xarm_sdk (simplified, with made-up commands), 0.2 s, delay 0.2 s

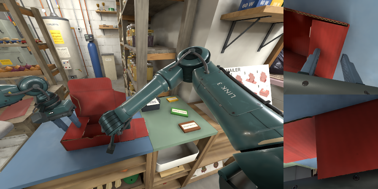R 467 -34 19, 62 -9 -78, 16 99 1, 2. L 487 163 72, -2 -21 -98, 16 96 -21, 46. Base. Camera 112 -31 406, 81 -29 -51, -34 -94 0
right.set_servo_cartesian([466.9, -34.1, 19.4, 179.3, 38.6, 170.2])
right.set_gripper_position(19)
left.set_servo_cartesian([487.3, 162.7, 71.6, -167.6, 0.6, 170.8])
left.set_gripper_position(357)
base.move(0.0, 0.0, 0.0)

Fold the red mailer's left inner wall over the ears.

right.set_servo_cartesian([469.0, -32.6, 11.0, 179.3, 39.7, 169.8])
right.set_gripper_position(0)
left.set_servo_cartesian([489.6, 160.5, 62.8, -173.7, 2.2, 170.6])
left.set_gripper_position(358)
